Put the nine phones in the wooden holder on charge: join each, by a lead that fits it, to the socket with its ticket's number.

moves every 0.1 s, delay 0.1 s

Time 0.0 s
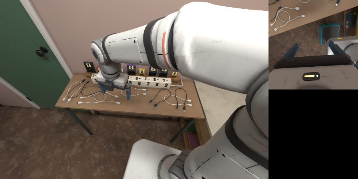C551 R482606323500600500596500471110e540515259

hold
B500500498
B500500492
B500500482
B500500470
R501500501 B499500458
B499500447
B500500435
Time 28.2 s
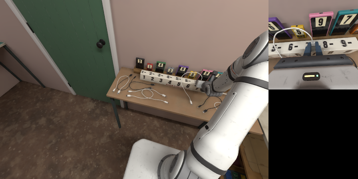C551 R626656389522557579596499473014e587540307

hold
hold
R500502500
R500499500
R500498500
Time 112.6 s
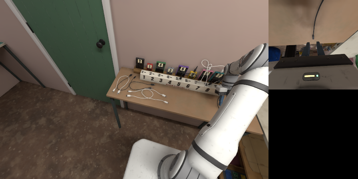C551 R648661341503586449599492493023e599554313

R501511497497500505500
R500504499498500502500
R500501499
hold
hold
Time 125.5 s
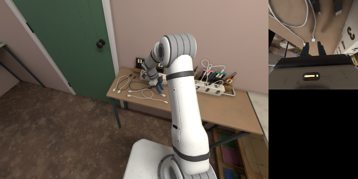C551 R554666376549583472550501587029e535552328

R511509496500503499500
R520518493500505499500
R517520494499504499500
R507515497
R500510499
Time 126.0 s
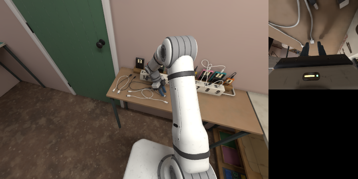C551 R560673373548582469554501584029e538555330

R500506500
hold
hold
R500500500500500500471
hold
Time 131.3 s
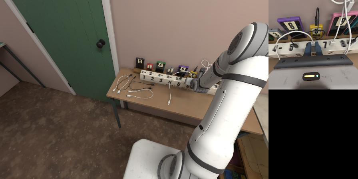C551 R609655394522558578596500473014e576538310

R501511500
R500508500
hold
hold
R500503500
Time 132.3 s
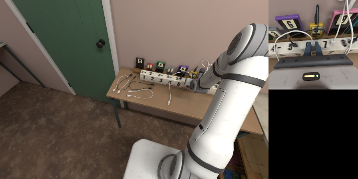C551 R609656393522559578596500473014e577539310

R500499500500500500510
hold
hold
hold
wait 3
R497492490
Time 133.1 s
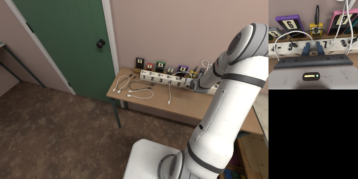C551 R609656394522559578596500473024e577539310

R494484479499501500500
R491479469493503502500
R488482467487504504500
R485489471483504505500
R483498476481504506505
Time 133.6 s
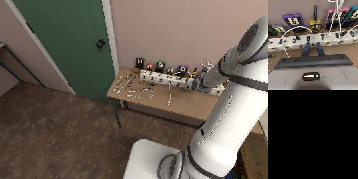C551 R605648381523568570595500469024e571529299

R481503483481503506500
R479506487481502507500
R478507489481502507497
R480507490481502507500
R480507491482502508500
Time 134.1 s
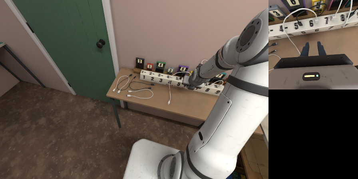C551 R594650373517589542594499465029e565525294

R481508491482502508500
R481508491482502508500
R482508492482502508500
R482508492482502508500
R483508492482502508500
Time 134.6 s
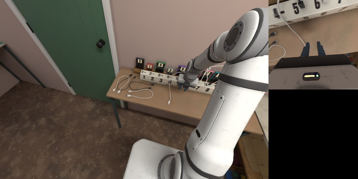C551 R585654368504599511592500461026e563528300

R484509492482502509500
R484509493482502509500
R484509493482501509500
R484510493482501508500
R484511492482501508500
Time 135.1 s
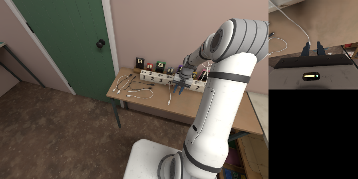C551 R576658364489597478591501458026e565536312

R484512493482501508500
R487512494484501508500
R490513496487501507500
R494510497490501505500
R497507499494501503500
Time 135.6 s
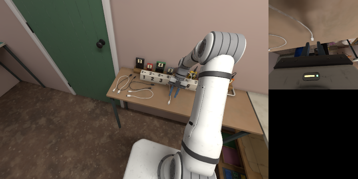C551 R569664361477585453590501457026e567549324

R499503500
hold
R500500499500500500500
hold
R499502498499500500500
R495510490498500501500
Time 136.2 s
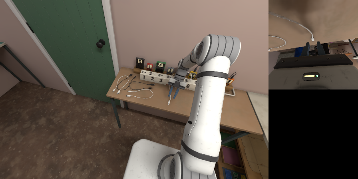C551 R569666361475583450590501456026e567552327

R490519483498500501500
R492519486
R496513494499499500500
R499506499
R500502500
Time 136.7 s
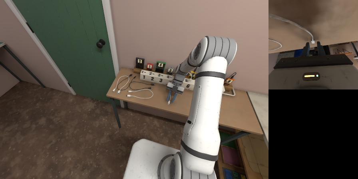C551 R566673356474581448590500456026e567555329

hold
R501499499500500500485
R500500500
hold
hold
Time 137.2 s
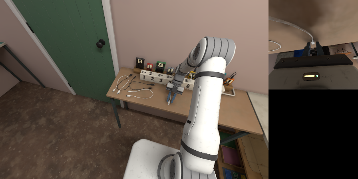C551 R566673356474581447590500457016e567555329

R500502500
R500505500
R500507500
hold
R500502499
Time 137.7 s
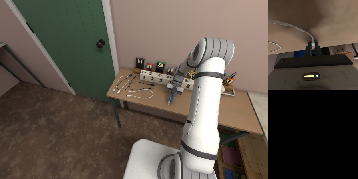C551 R566675356474581447590500457012e567556330

R500500499
R500499499500500500494
R500499499500500500494
R500499500500500500494
hold
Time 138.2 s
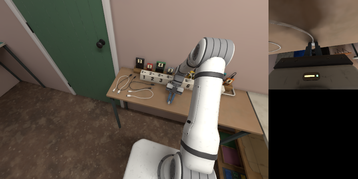C551 R566675356474581447590500457011e567556330

hold
hold
R500494500504500495500
R500488500509499490500
R500483501513497486500
R501483502516497484500
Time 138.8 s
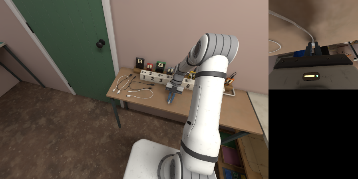C551 R566671356482587454590496457011e565551327

R502484504519498484500
R503484505521498485500
R505484507522499487500
R506484509523499489500
R507484510524500492500
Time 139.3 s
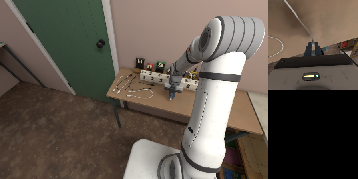C551 R568664359508599488589487457011e556535311

R507484511524501495500
R508485512525502498500
R509485513525502501500
R509483514525502504500
R510482516525502506500
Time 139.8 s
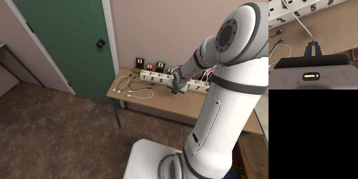C551 R572656365513594530588503452011e555525296

R510481518524503508500
R511480520523502510500
R514477524523500510500
R518474528524499508500
R522469534523499502500
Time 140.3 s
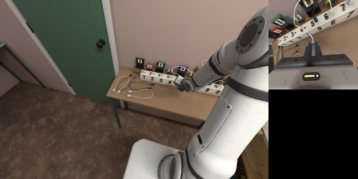C551 R578646376501575567583536458011e560523290

R524465539520498495500
R524464541514498486500
R523467541509498479500
R522474541503499477500
R521482540498500478500
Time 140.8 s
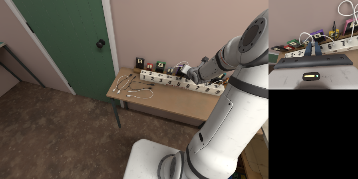C551 R590629396509553584591529471011e564524292

R516496537494499481500
R509508533492498485500
R504514523493498491500
R501512512495498496500
R500508503497499498500
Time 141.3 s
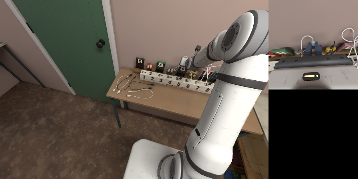C551 R596630412522557579596501473011e564530302

R500505501
hold
hold
hold
hold
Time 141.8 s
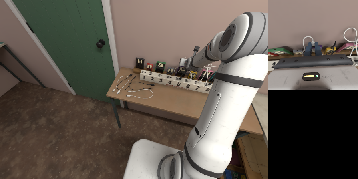C551 R596631413522558578596500473011e564531304

R500503499
R500506499
R499508500
R499507500
R499506500
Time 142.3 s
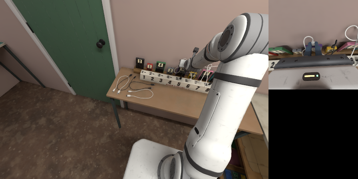C551 R596634413522558578596500473011e564532305

R500506499
R500508499
R499510499
R499510500
R499509500
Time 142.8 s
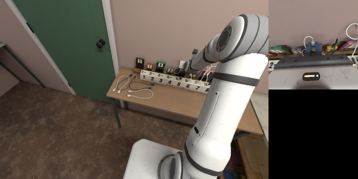C551 R596636413522557579596500473011e565533307

hold
hold
R499504500
R499500500
hold
hold
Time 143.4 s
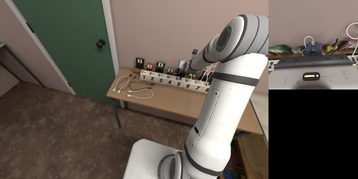C551 R596636412522558579596499473011e565533307

hold
R500500501500500500514
R500500500500500500510
hold
R500499500
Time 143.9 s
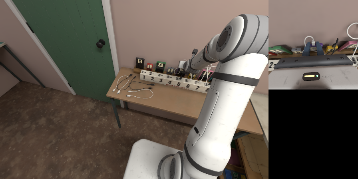C551 R596636412522558578596499473025e565533307

hold
hold
hold
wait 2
R497492490
R494485478499500500500
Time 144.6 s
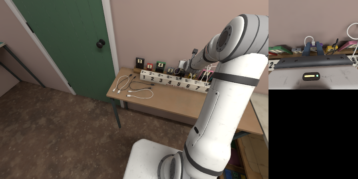C551 R596635412522558578596500473021e565533307

R490479464495496497500
R487481457490492493500
R484486456487489491500
R481492459486488491508
R479499467485487491500
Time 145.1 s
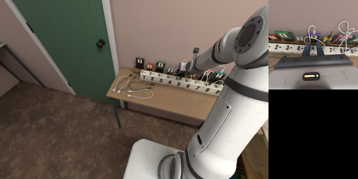C551 R589627393519567572598487485021e560523290

R475506476485485492500
R473511485485484493500
R472512491486484493500
R473514496487484493500
R475515498487484493500
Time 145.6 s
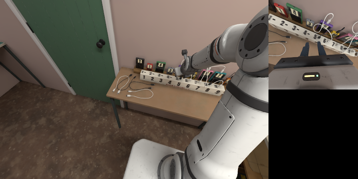C551 R577630384512581558595474517029e555519283

R477516500487484494500
R477516501487484494500
R476515502488483494500
R476515503488483494500
R477515503488483494500
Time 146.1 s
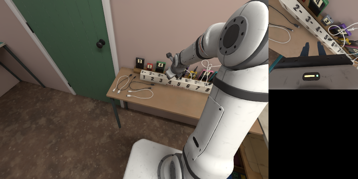C551 R564638384508591541582471550029e553522291

R477516503488483494500
R477516503488483494500
R476516502488483494500
R476517502488483494500
R477517503488483494500
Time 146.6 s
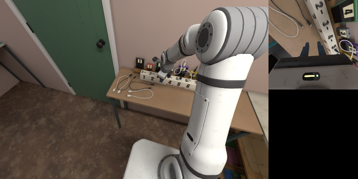C551 R552646386509597523559477578029e548528301

R477518505488483494500
R477519508488483495500
R477521512488483495500
R480523516489483494500
R486524521490485495500
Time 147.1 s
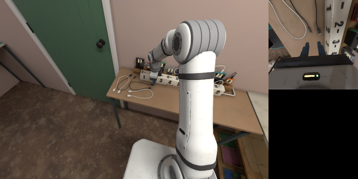C551 R540656390515599505530491595029e541538315

R494523524492488496500
R500517520495493497500
R502510513497496498500
R501503506
hold
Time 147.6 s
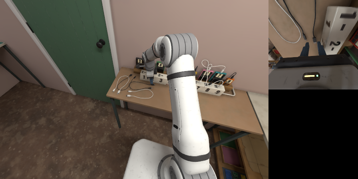C551 R538665400521598496514501599029e536551328

hold
hold
R500498500502504503471
R500497500504508506500
R500495499506511510500
R499494499507513512500
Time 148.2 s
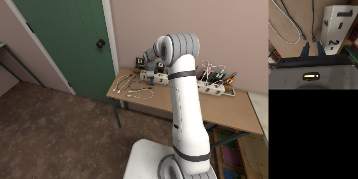C551 R538665400517599498520499598023e538551327

R499494499508515512500
R499495499508516512500
R497496499507516512500
R497496499507516511500
R496497498507517511500
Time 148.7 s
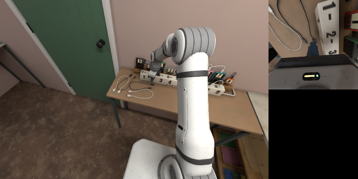C551 R538662399497599509545493589000e543544322

R496497498507517510500
R496498498507517510500
R496499498506517509500
R496500499506518508500
R496501501506519507500
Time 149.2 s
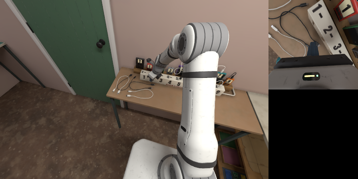C551 R536661398484596525571494570000e546540318

R497503503506519507500
R498503503506519506500
R500503504506519505500
R500503503506519504500
R500503504506520504500
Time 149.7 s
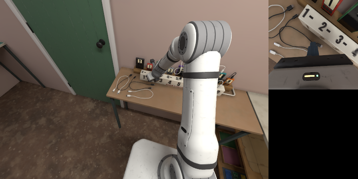C551 R534663399485590540591497541000e545539316

R500502504506520503500
R500502504505520502500
R500503505505520501500
R501504506505520501500
R501504505505520500500
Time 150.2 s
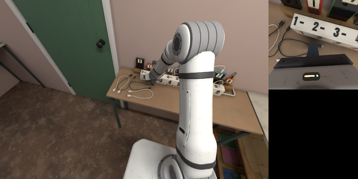C551 R534665401497585553600500506000e541539317

R502503505504518499500
R501503504504516499500
R501502503503511500500
R500501502502507500500
R501500501
